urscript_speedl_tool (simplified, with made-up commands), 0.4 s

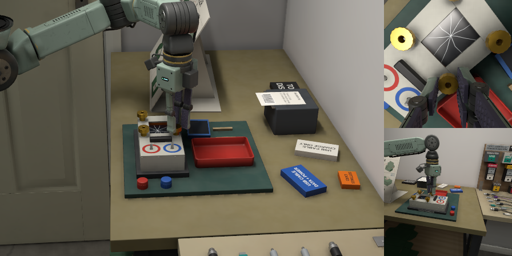R -19 669 1294, 0 100 0, 60 0 80, 23. Camera 767, 1 47 88, 100 -2 0

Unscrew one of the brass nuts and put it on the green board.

speedl(in_tool([-0.001, 0.000, 0.000, 0.00, 0.00, -2.23]), a=5)
rq_move(255)
